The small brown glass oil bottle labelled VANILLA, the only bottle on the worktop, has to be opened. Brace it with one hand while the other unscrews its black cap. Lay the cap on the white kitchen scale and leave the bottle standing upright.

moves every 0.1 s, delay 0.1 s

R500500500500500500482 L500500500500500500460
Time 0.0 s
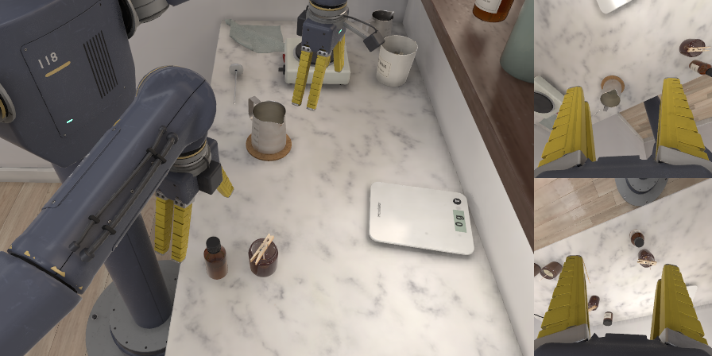C549 R472647352500600500545500589110e429602279 L525637426500600500455500411110e534588511

R499503499502503499500 L498506498500502500500
R498507498505509496500 L495514495500505500500
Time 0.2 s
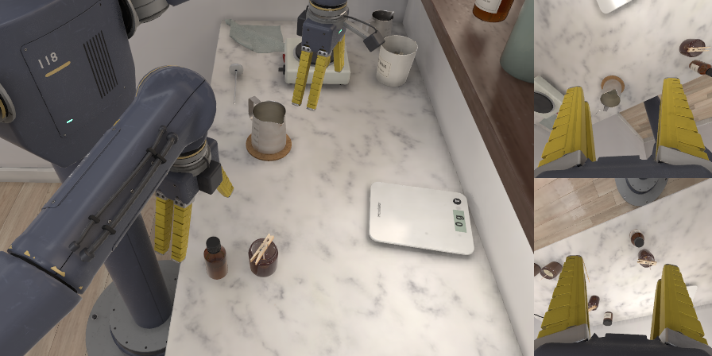C549 R472647352500600500545500589110e429602279 L525637426500600500455500411110e534588511

R495513497509515494500 L492526490500508500500
R493518497513521492500 L490535486500512500500
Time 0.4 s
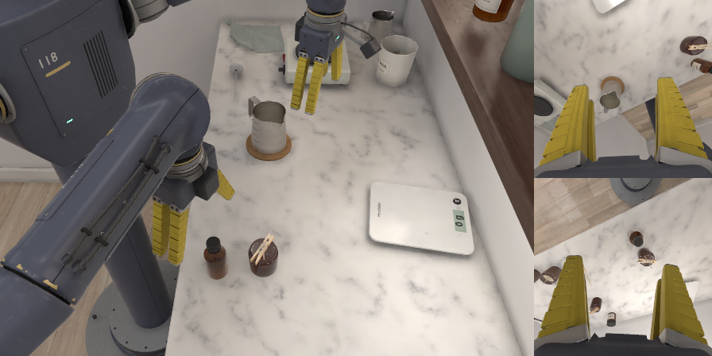C549 R472649351504600504552494585109e427605277 L524641424500600500451500413092e535589510

R492522496517525491500 L487542482500514500500
R492524495521527491500 L483544479500516500500
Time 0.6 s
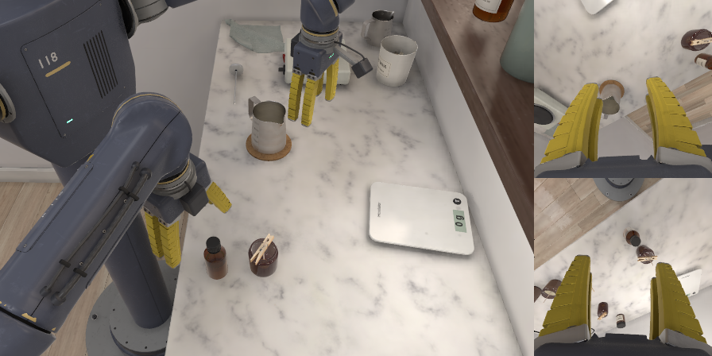C549 R470653351511599513564483575092e421613274 L522648421500600500443500418070e536592507

R491525495523528493500 L478542474500517500500
R491525495524528495500 L475537469500517500500
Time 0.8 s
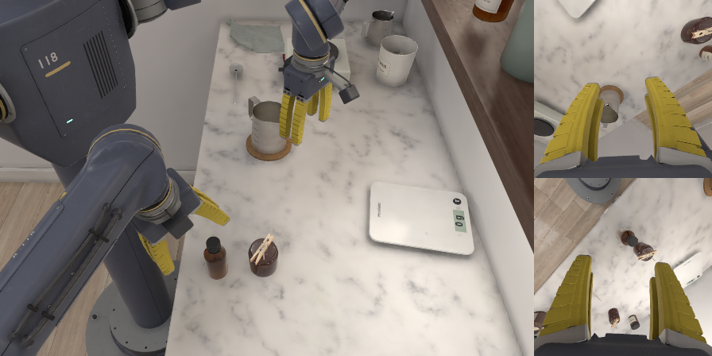C549 R469658350520595525576469557092e410624270 L518658417500600500434500425070e538597502

R491525495525526496500 L472529465499516500500
R492524495526525497500e428535498 L470521462499516500500
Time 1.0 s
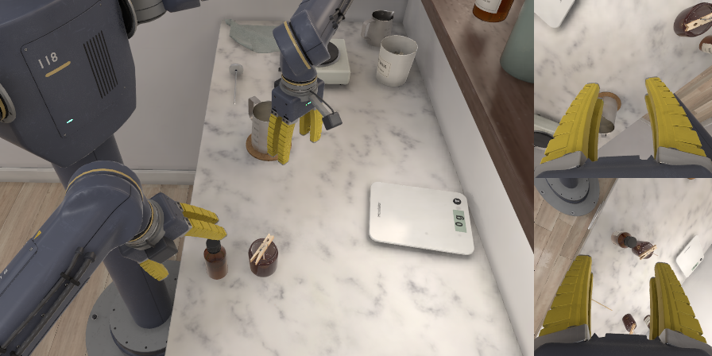C549 R467663349529589535584459535092e398636268 L513665410500600501426501433070e540600494

R492524496527523499500e429522500 L469515461499516500500
R493524496528522500500e433518504 L468509459500516500500
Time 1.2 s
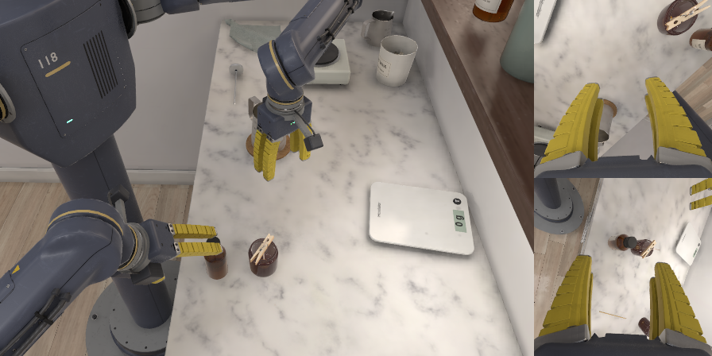C549 R465668348538581545587453512092e383644268 L506669402500600500419500442070e541603484

R493525497529521501500 L467504459500516500500
R494525498530520502500 L466502458500516500500
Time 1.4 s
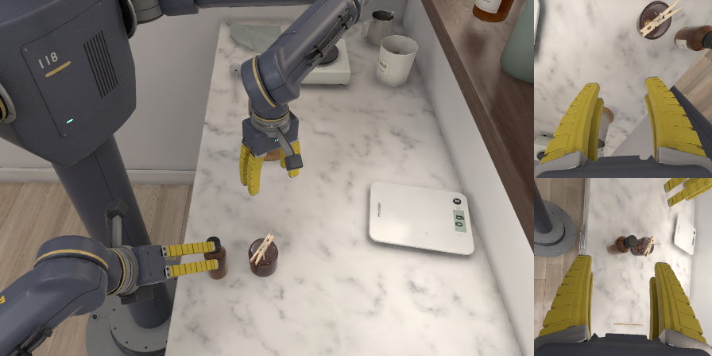C549 R464673347545571554588453489092e370647269 L500670394500600501413501452070e542604472

R496526500532518504500 L466501457499516501500e491502444
R499526503533516505500 L466501457499517501500e487503444
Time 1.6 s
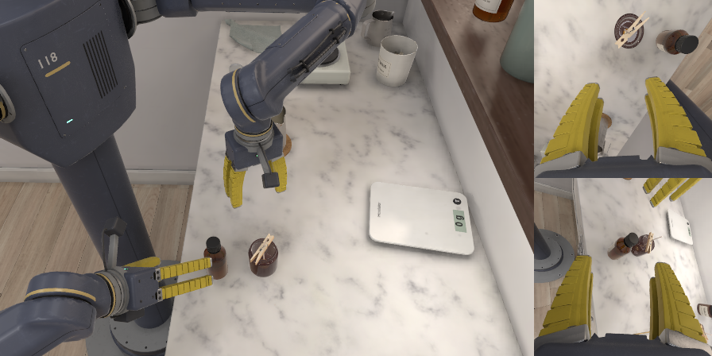C549 R462678347551560561586460468092e358651271 L493671385501600501408501462070e540603460

R502525504533514505500 L467501458499516500500e485501447
R505521507530512505500 L470501462500515500500e484499452
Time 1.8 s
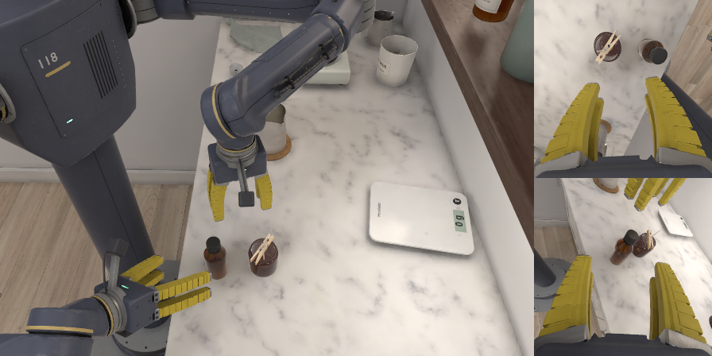C549 R462683348556547568583473451092e351655274 L486671377500600500404500473070e538604448

R506517508526509505500 L474501467500513500500
R506512509520506504500 L480501475499510500500
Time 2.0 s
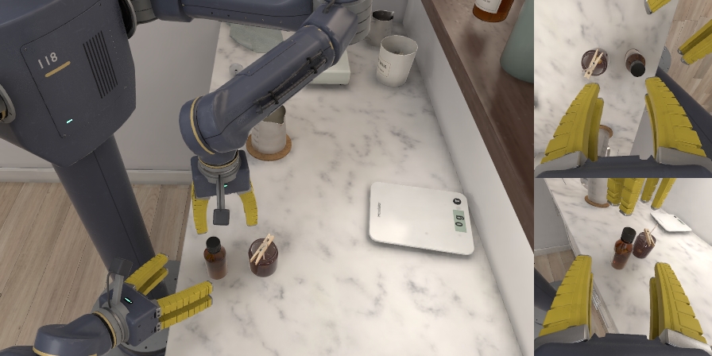C549 R464687349560534572579487440092e347662278 L480671369500600501401500483070e534603438

R505507506513504503500 L487500484499506500500
R503503503506502501500 L495500493
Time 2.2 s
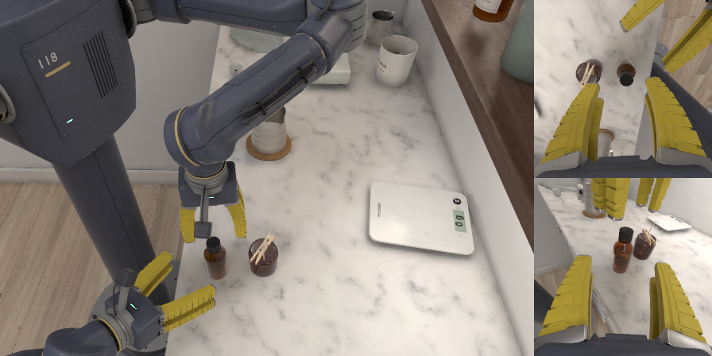C549 R465690351562526574577498436092e346668282 L476671364501600500401501490070e531603431

hold
hold
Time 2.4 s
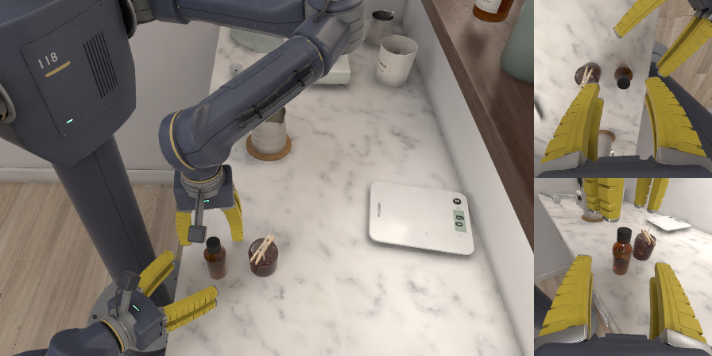C549 R465690351563524574576500436092e345670283 L475671363500600501400500491070e530602429

hold
R504505507 L499504500500500500481
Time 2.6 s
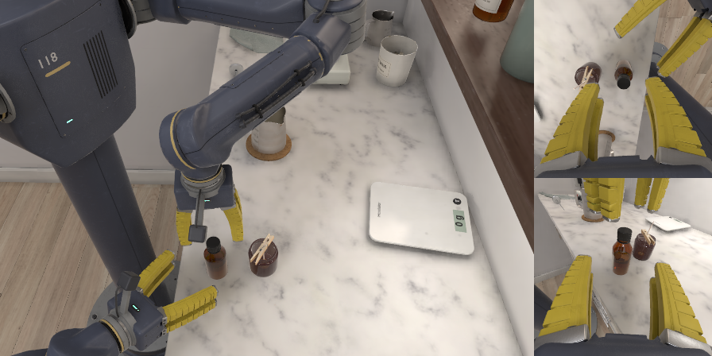C549 R465690351563524574576500435092e345671283 L475671363500600500400500491070e530603429

R509509514500500500480 L498509500
R514512519 L499514500500500501500
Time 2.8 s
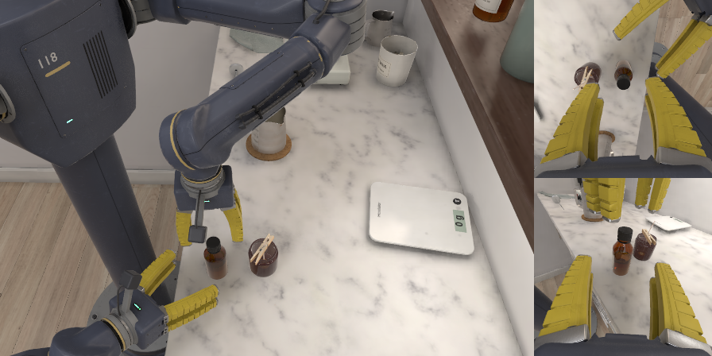C549 R466691353563524574577500436092e346671284 L475672363500600500400500491070e530603429

R517511521 L500516500
R517509521 L500515500
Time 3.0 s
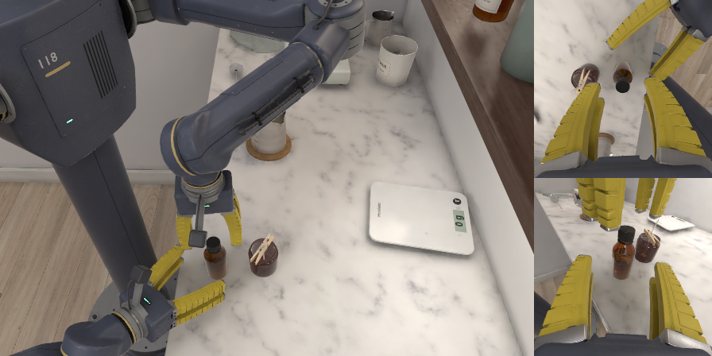C549 R469693357563524574577500436089e349675285 L475675363500600500400500491063e530605428

R515506519 L500514500
R511505514500500501500 L500511500
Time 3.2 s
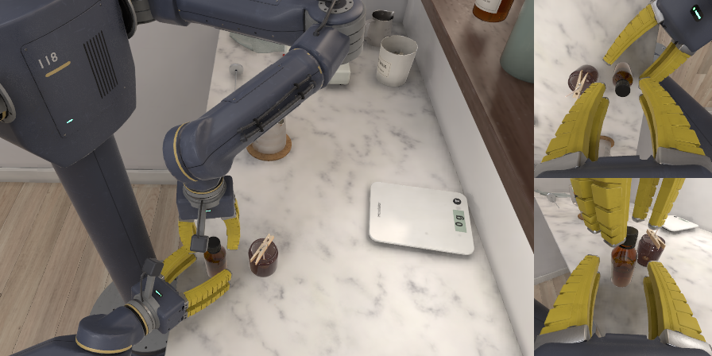C549 R473695361563524574576500436073e354678286 L475678363499600500400499491052e530607428

R509503511500500501460 L500508500499500500460
R506502507500500500460 L500505500499500500460
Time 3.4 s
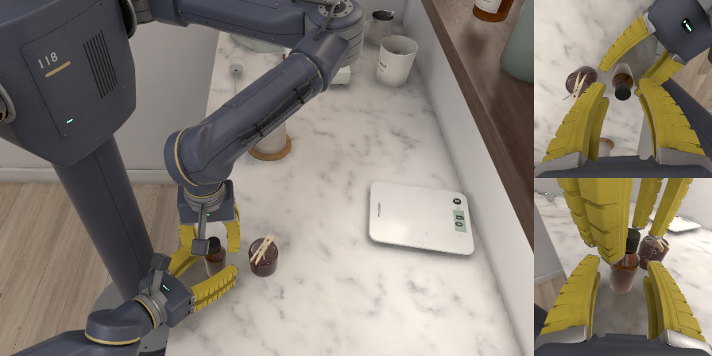C549 R475696364562524574577500436071e358680287 L475681363500600500400500491050e530609428

R503501504500500500460 L500503500500500500460
R501501501500500500460 L500501500500500500466
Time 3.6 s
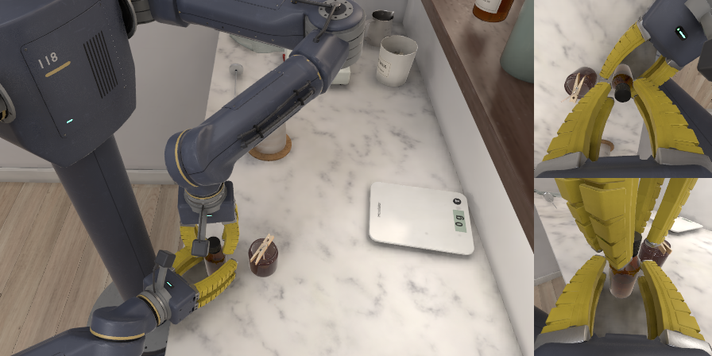C549 R476696365562524574577500436048e359682288 L475682363500600500400499491027e530610428

R500501500500500500460
R500501500500500500490
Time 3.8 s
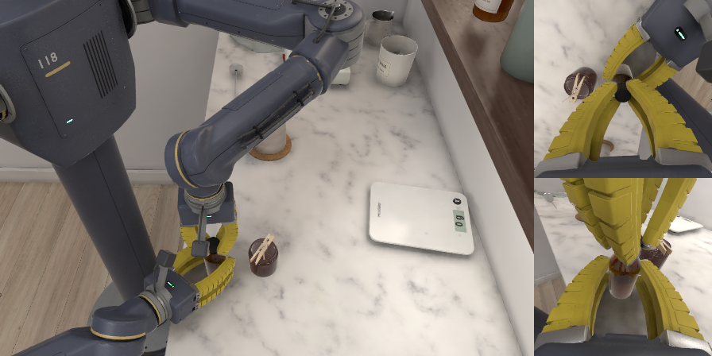C549 R476696365562524574577500436041e360682288 L475682363500600500400500491012e530610428

R500501500500500500490
R500501500500500500490
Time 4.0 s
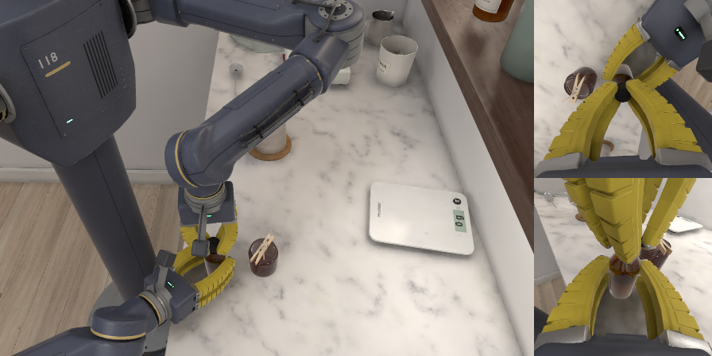C549 R476696365562524574577500436040e360682288 L475682363499600500400499491011e530610428

hold
hold
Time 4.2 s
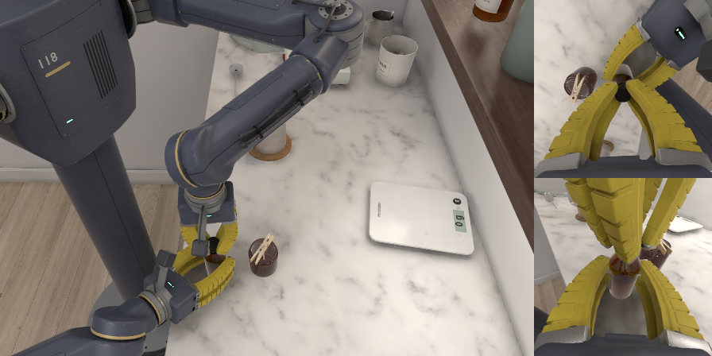C549 R476696365562524574577500436040e360682288 L475682363499600500400499491010e530610428

hold
hold
L500500500500491500500
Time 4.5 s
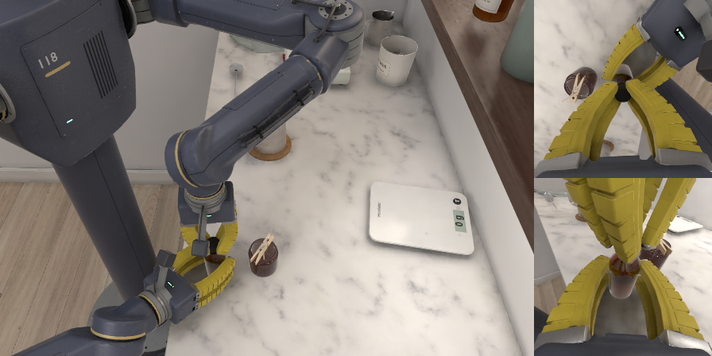C549 R476696365562524574577500436040e360682288 L475682363499600500400499491010e530610428

L500500500500480500500e501511501
L500500500500467500500e501516501
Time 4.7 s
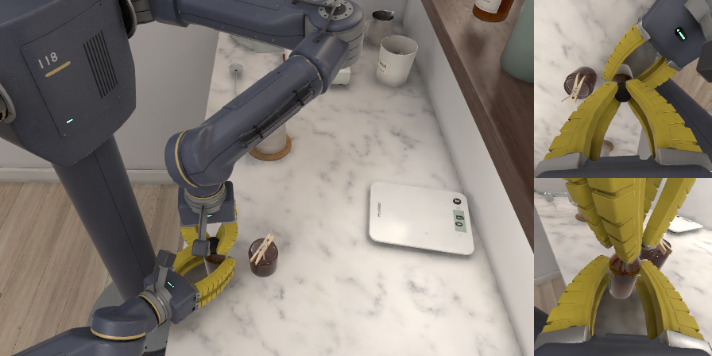C549 R476696365562524574577500436040e360682288 L475682363500600500400499490010e530610428

L500500500501458500500e501518501
L500500500501449500500e500520501
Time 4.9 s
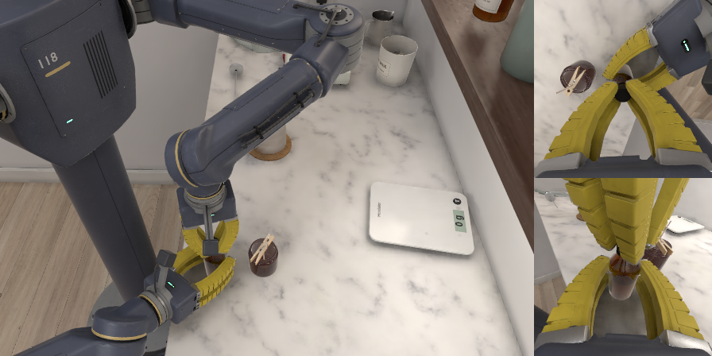C549 R476696366561524575577500437040e360682288 L475682363499600499406499467010e530613429

L500500500500444500500e500523502
L500500500500442500500e499524502
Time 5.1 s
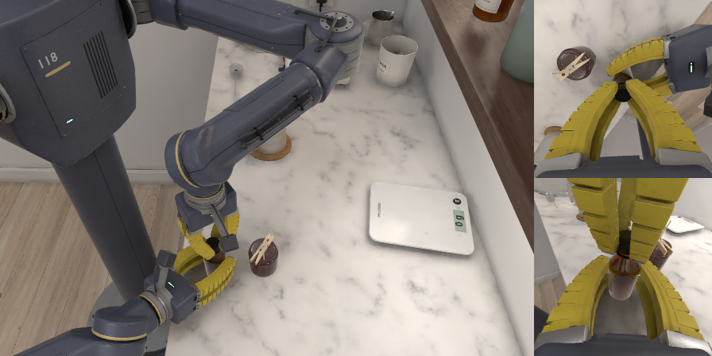C549 R476696366562524575577500436040e360682288 L475682363499600500422500437010e530617429

L500500500500442500500e498524502
L500500500500442500500e497525501
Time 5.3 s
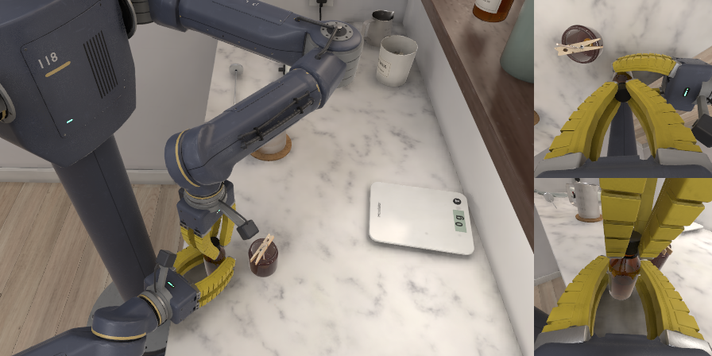C549 R476696366562524575577500436040e360682288 L475681363500600500454499411010e530622430

L500500500500442500500e497525501
R500501500 L500500500500442501500e496525500
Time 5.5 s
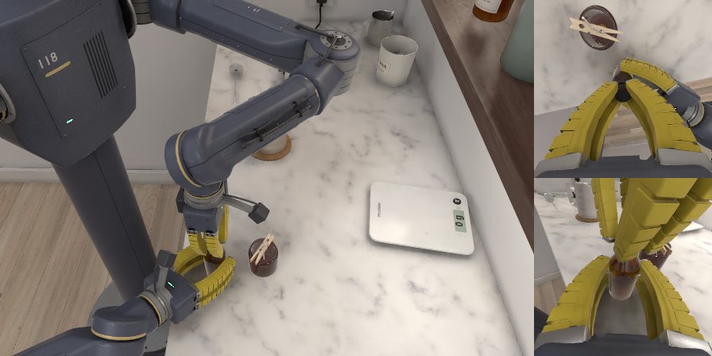C549 R476696365562524575577500436040e360682288 L475681363500600500493499400010e530627430

L500500499501442501500e495525500
L500500499501443500500e494525499
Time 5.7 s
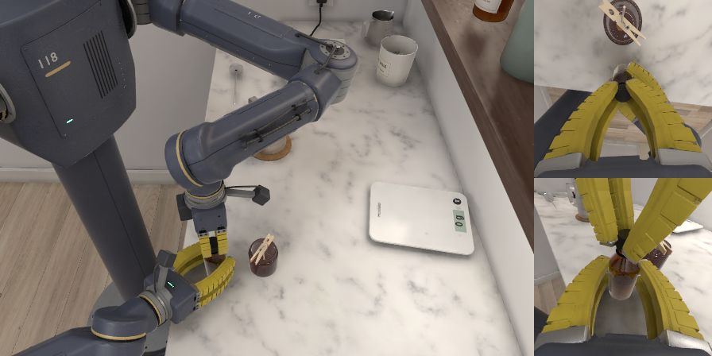C549 R476696365562524575577500436040e360682288 L475681363500600499524500403010e529632430

L500500499500443500500e493525498
L500500500500442500500e493524499
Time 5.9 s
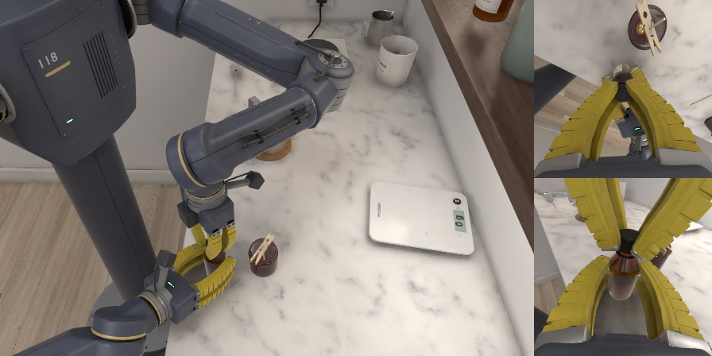C549 R476696365562524575577500436040e360682288 L475681363499600500568501427010e528637430

L500500500500442500500e492523499
L500500500501444500500e493518498
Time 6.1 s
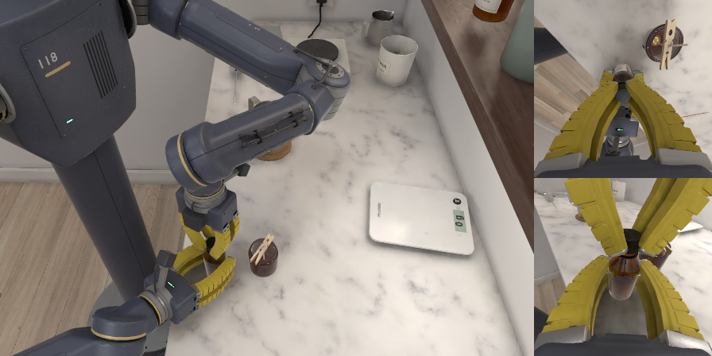C549 R476696365562524575577500436040e360682288 L475681363499600500592501460010e526642430

L500500500501446500500e496509499
L500500500500447500500e499502499
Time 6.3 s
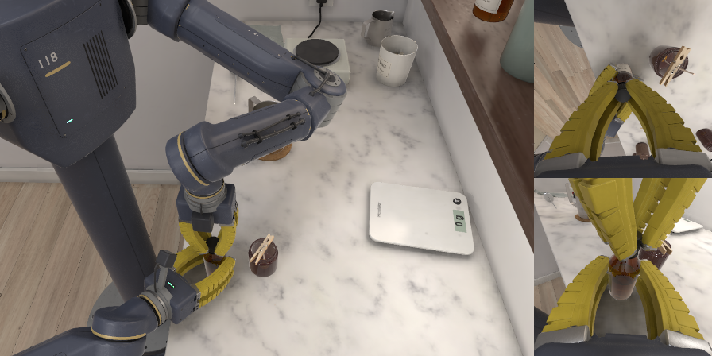C549 R476696365562524575577500436040e360682288 L475681363499600500600501499010e525646429

L500500500500447500500e500499500
L500500500500448500500e500499500
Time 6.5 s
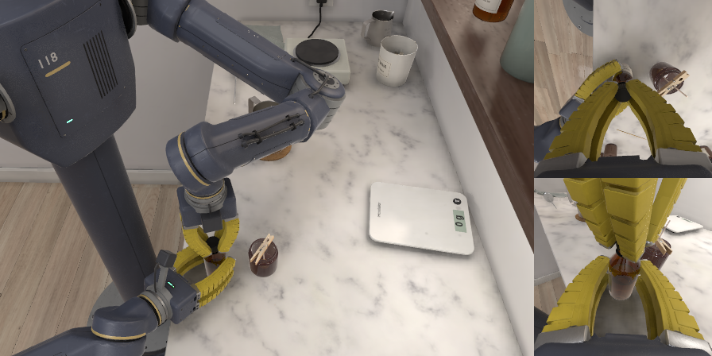C549 R476696365562524575577500436040e360682288 L475681363499600500593501536010e525647429

L500500500501448500500e500499499
L500500500500447500500e500499499
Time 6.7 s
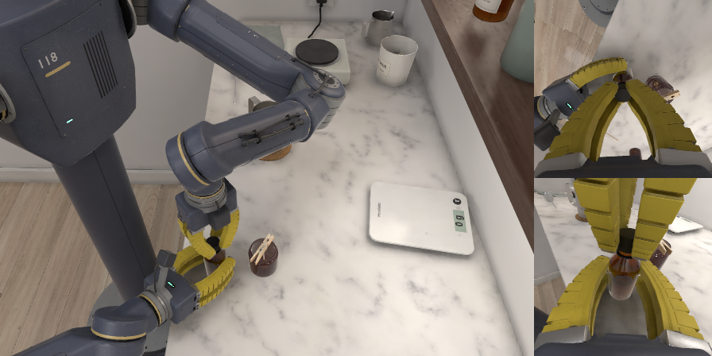C549 R476696365562524574577500436040e360682288 L475681363499600500574501567010e525647429

L500500500500447500500e500499500
L500500500500448500500e501498500
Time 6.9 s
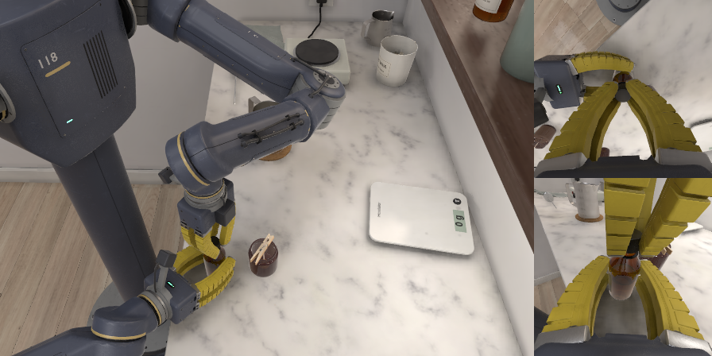C549 R476696365562524575577500436040e360682288 L475681363499600500544500590010e525647429

L500500500501449500500e502494500
L500499500501452500500e503491500
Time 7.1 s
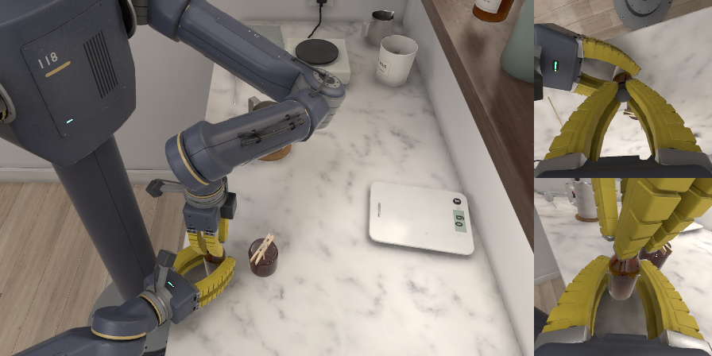C549 R476696365562524574577500436040e360682288 L475681363499600500509501600010e525647429

L500498500500460500500e504490500
L500496500500471500500e504490501
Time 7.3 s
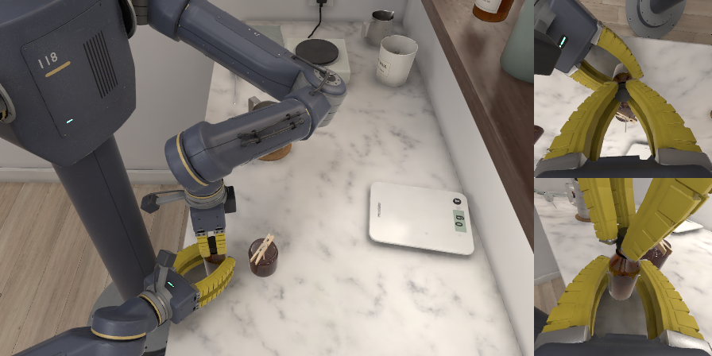C549 R476696365562524574577500436040e360682288 L475681363500600500474500597010e525645429

L500495500500484500500e503489500
L500494500e503490500
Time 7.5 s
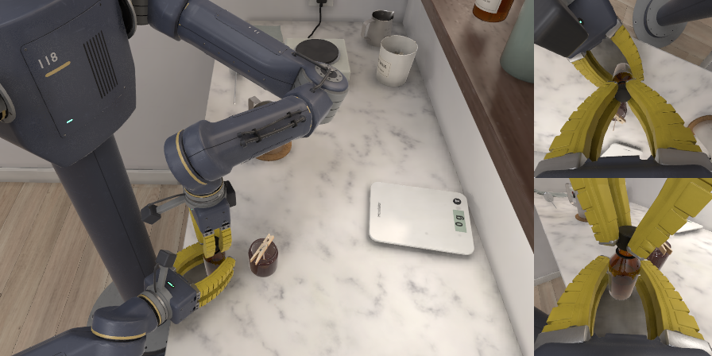C549 R476696365562524574577500436040e360682288 L475680363500600500454500589010e526643429

L500496500e502494500
hold
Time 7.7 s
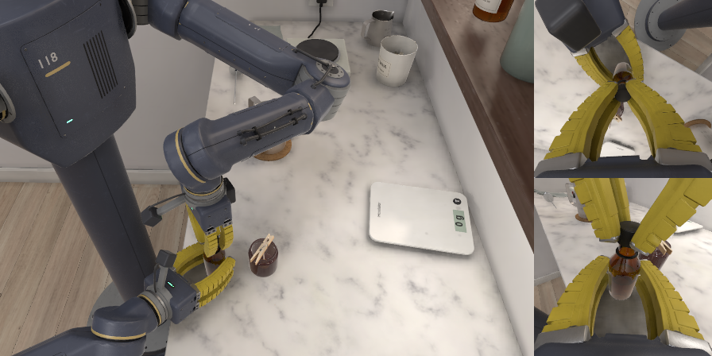C549 R476696365562524574577500436040e360682288 L475679363500600500449500586010e527640429

hold
R500501500499500501540 L501491500e503488499
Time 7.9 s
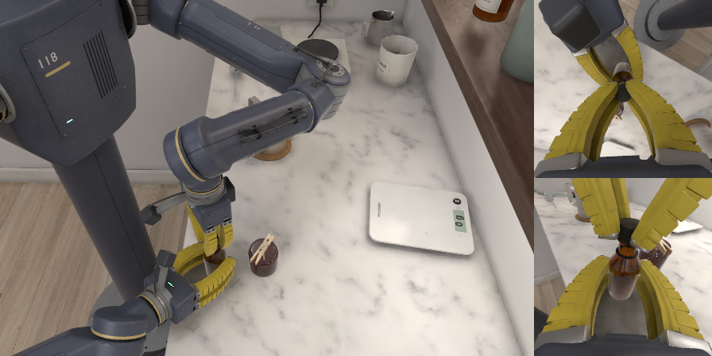C549 R476696365562524574577500436040e360682288 L475679363500600500449500586010e527640429

R500501499499500501540 L503481500e506477500
R500501499500500500540 L514475504500498500500e510474508
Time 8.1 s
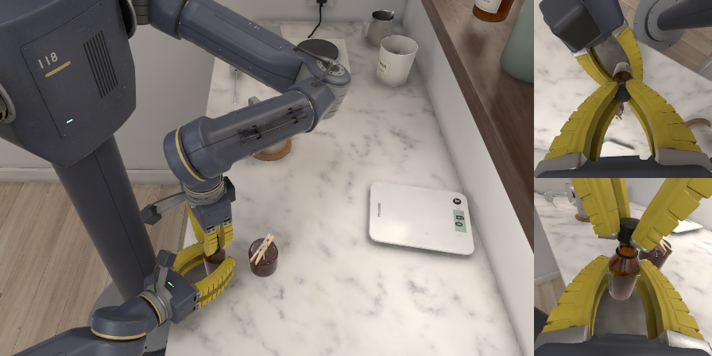C549 R476696365562524574577500436040e360682288 L475678363500600500449500586010e527639429

R500500499500500500538 L529478509500496501500e514480520
L547487514500493501500
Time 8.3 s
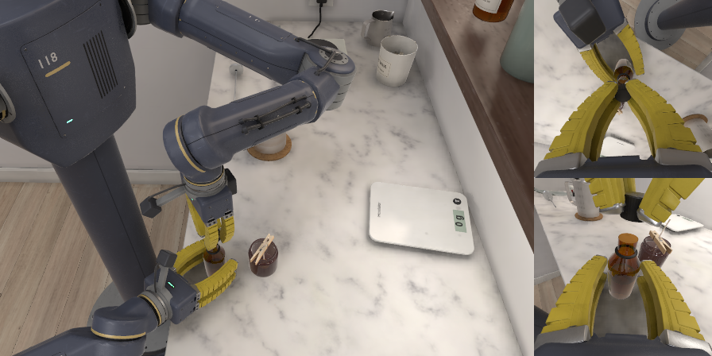C549 R476697365562525574577500436052e360682288 L475674363500600500449500586010e529633430

L560496517500492500500
L565503519500491500500
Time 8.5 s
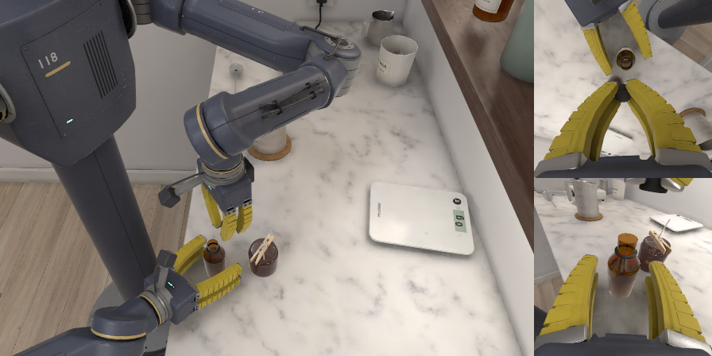C549 R476697365562525574577500436082e360681288 L485669366499600499445500584010e533630436

L566506519500491499500
L565507519500491499500
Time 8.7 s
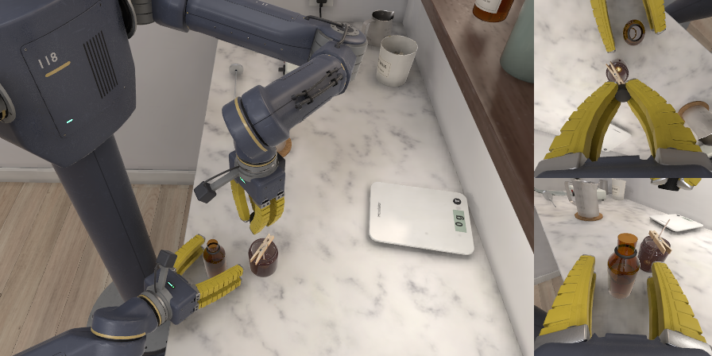C549 R476697365562525574577500436085e360681288 L499669370499600500440500580010e536629446

R499500500500500500505 L565507519501491499500
R495498495 L566507520500491499500
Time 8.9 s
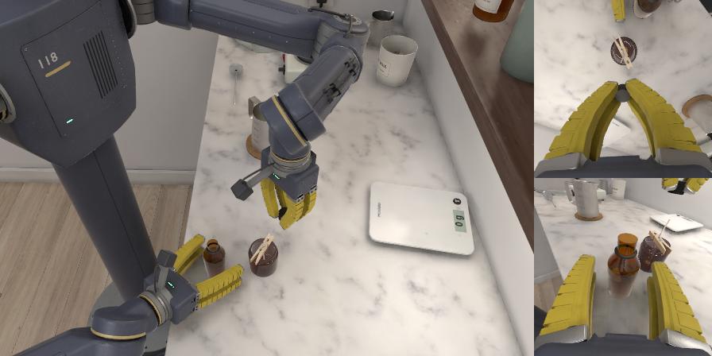C549 R476697365562525574577500436085e360681288 L512671374499600500435500576010e538629455

R490496488 L565507519500491499500
R484492480 L565507519500492499500
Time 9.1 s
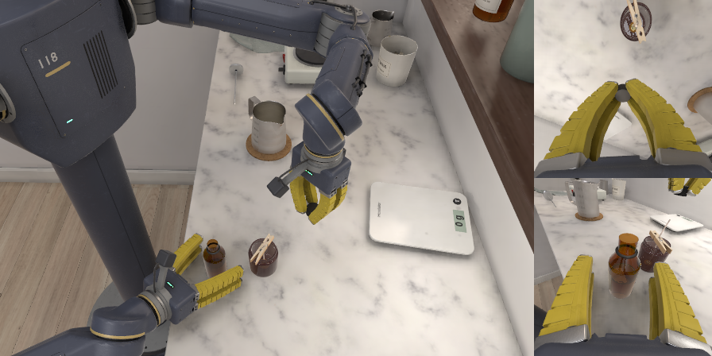C549 R476696365562525574577500436090e359681287 L526672378499600500430499572010e540628462

R480488476501500500520 L565507519500492499500
R478485473 L565508519500491499500
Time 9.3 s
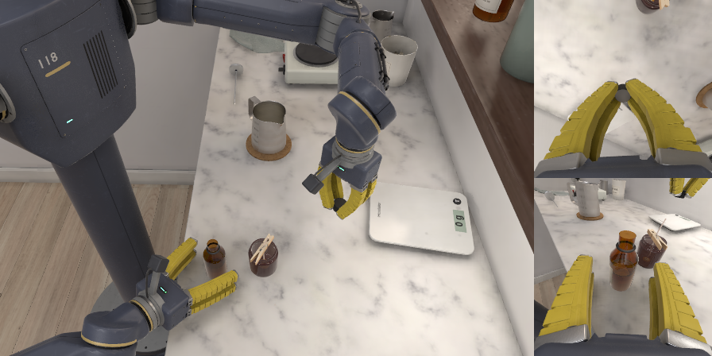C549 R473695361562525574577500436090e355678286 L539674382499600500426499567010e541627467

R478484473 L565508519500491499500
R481485476 L564513518500491499500
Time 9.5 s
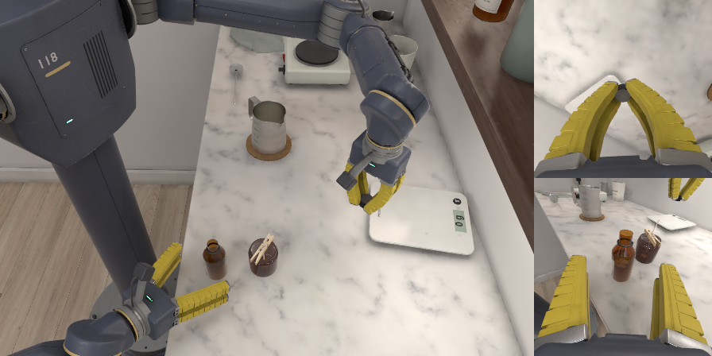C549 R468692355562525574576501435109e349673284 L552675386498600500422499563010e541626470

R485488482 L561519517500491498500e499508499
R492493491 L550531514500492498500
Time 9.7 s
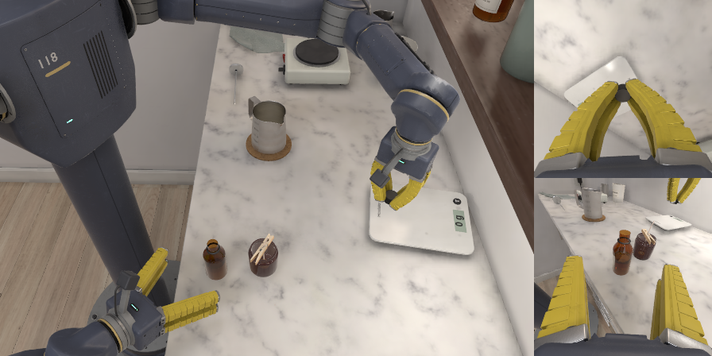C549 R464689350562525574576500435110e344668283 L566677389498600500418499558010e541626472

R497497497 L535540510500493498500
R500500500 L518542505501494499500
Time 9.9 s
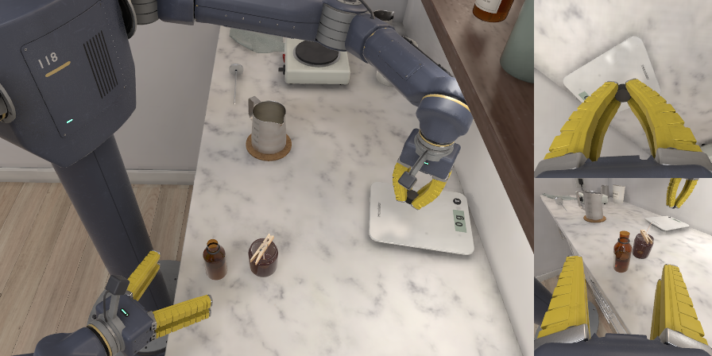C549 R462687348562525574576501436110e342666282 L577683393498600499415499553009e541629471

L506537501500495499500
L500527498500497499500
